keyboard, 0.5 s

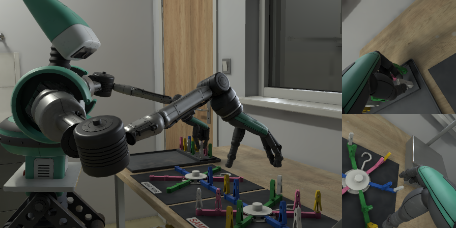R 200 254 995, 0 100 0, 99 0 14, 96, tips 15 -12 123, 21 106 124, 4 106 125, -13 107 122, -28 104 102. L 126 366 1735, 0 100 0, -91 0 -40, 2, tips 15 -35 125, 16 -59 126, 7 -44 74, -10 -40 66, -21 -39 60. Base. Camera 441, 0 13 99, 100 2 0

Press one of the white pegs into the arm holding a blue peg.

L> x1 thumb 1 -10 -4 index 2 11 -3 middle 0 -1 -5 ring 0 0 -5 little 1 -1 -6
